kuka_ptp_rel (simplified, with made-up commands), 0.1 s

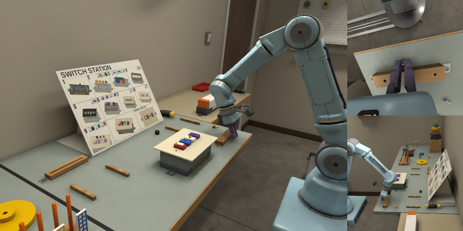R joints 4 20 2 118 -23 75 -23, 408 -18 27, -38 0 -93, -2 100 0, 8. Torso joints 405. Camera 125 903 437, 49 -80 -34, -84 -54 5

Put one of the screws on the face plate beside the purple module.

PTP_REL {A1 0.04, A2 -1.27, A3 0.03, A4 1.01, A5 1.16, A6 -3.08, A7 0.92}
GRIP(0.0)
